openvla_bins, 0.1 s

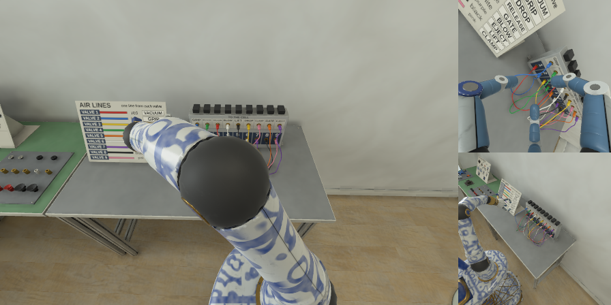R -209 -63 695, 1 -10 100, 87 -48 -6, 60, tips 0 -38 140, 33 19 139, -33 19 139. Base. Head 0 48. Camera 1593, 0 -67 -74

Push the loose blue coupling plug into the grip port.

done
